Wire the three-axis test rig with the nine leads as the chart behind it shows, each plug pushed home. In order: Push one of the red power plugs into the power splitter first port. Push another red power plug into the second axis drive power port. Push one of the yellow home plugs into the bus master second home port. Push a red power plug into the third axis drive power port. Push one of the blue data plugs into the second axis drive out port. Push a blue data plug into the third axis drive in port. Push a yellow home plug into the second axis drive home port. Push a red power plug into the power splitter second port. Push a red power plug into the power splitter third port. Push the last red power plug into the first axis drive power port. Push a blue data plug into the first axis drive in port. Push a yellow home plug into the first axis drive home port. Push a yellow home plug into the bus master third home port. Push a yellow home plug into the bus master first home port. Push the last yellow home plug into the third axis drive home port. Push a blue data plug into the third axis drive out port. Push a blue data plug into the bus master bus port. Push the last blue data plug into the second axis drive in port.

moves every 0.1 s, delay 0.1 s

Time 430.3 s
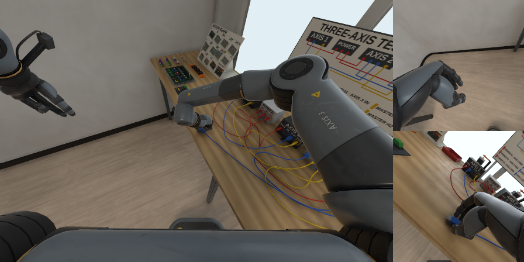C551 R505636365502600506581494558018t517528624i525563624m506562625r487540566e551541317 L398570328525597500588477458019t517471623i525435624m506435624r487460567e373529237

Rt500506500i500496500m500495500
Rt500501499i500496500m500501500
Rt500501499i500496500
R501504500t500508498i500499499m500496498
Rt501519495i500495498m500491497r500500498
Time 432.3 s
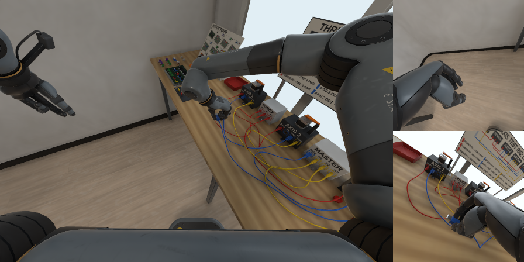C551 R525605358505600505599494511010t517532624i525559624m506558625r486542557e567524311 L398570328525597500588477458019t517471623i525435624m506435624r487460567e373529236

R538497487499528500500e520499494
R538497487500528500500e519494492
R537496487500528499500e520496491
R537496487499528499500e523501491
R537498487499528500500e526503489
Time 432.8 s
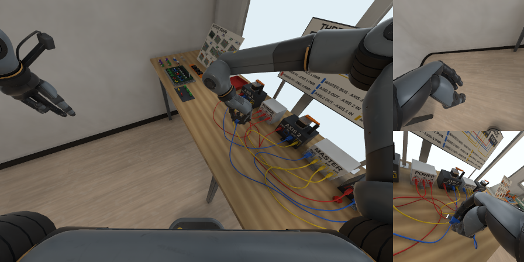C551 R545603351507600502592495460010t517532624i525559624m506558625r486542556e579523307 L398570328525597500588477458019t517471623i525435624m506435624r487460567e373529236

R538501488500528500500
R539508488500528500500
R541518488499527500500
R541530490499527500500
R538535492500524499500
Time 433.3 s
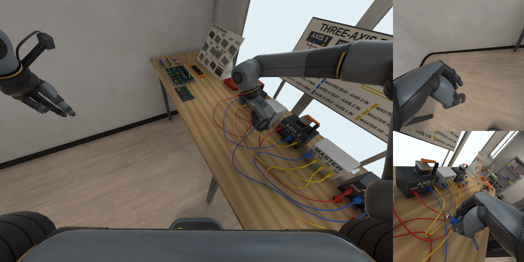C551 R566608344506600498560495420010t517532624i525559624m506558625r486542556e593529301 L398570328525597500588477458019t517471623i525435624m506435624r487460567e373529236

R531533494500519499500
R522526496500513500500t504529488i499486494m500485492r500501500
R514517497500508500500
R508509498500504500500
Rm500485493
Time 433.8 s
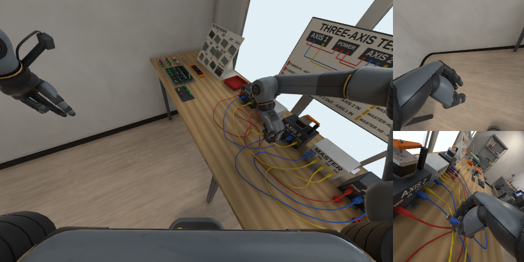C551 R579622341506600496536494407010t517532624i525559624m506558624r486543556e597536299 L398570328525597500588477458019t517471623i525435624m506435624r487460567e373529236

hold
hold
hold
hold
R512503504501495500500
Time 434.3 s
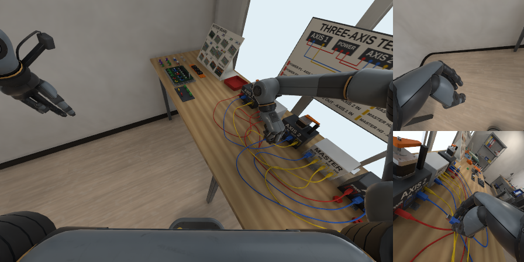C551 R580622341505600496535494407010t517532624i525559624m506558625r486543556e598536299 L398570328525597500588477458019t517471623i525435624m506435624r487460567e373529236

R525506509501490500500
R533508513500492500500
R535510516
R532508515
R527504513
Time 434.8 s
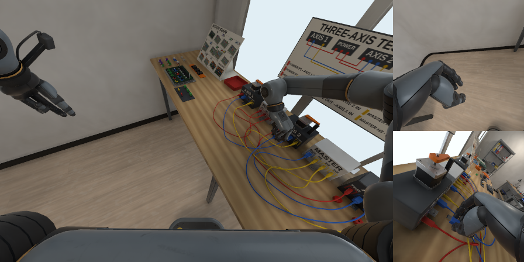C551 R595627348506600496544494410010t517532624i525559624m506558625r486543556e598539299 L398570328525597500588477458019t517471623i525435624m506435624r487460567e373529236

R519501509
R512501505
R507500504
R505501503
R504502502
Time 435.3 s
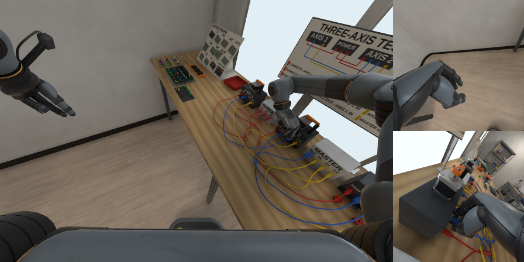C551 R602627351506600496544494410010t517532624i525559624m506558625r486543556e597541300 L398570328525597500588477458019t517471623i525435624m506435624r487460567e373529236

R504503501
R504502502
R504501502
hold
hold
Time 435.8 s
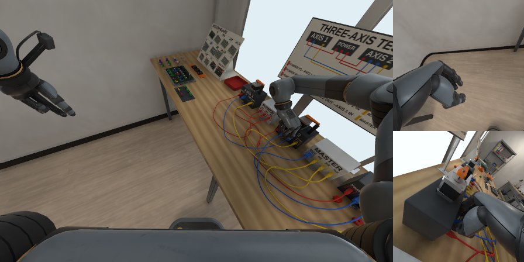C551 R604628352506600497544494410008t517533623i525558624m506557624r486543556e597542301 L398570328525597500588477458019t517471623i525435624m506435624r487460567e373529237

hold
hold
R502500501501500499500t504536483i499483493m500483491
R503500501501500498500t505538482i499482493m500482490
R505500501501500497500t505538481e497496502
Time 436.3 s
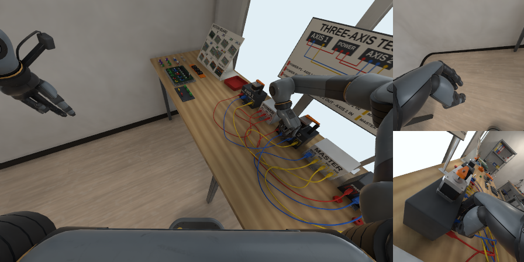C551 R604628352507600497544495410010t517533624i525559624m506558625r486543556e597541301 L398570328525597500588477458019t517471623i525435624m506435624r487460567e374529237

R506501502501500497500i498481492
R508501503502500497500
R509502503502500497500
R511502504
R512502504
